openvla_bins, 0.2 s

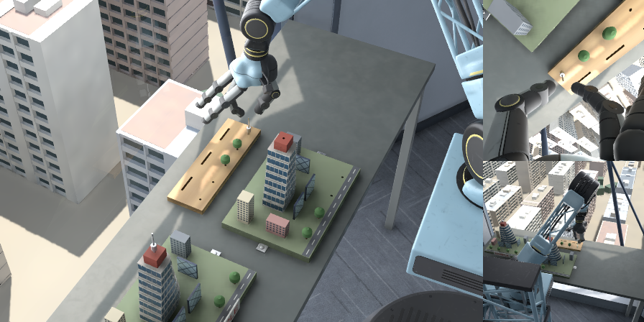R 22 -136 2012, -7 71 70, -95 16 -26, 26, tips 0 -26 175, 30 125 157, 0 24 178, -30 124 157. Base. Camera 1466, 0 -69 -72

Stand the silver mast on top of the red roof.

126 129 128 128 126 128 43 128 128 128 128 128 128 128 128 128 128 128 128 128 128 128
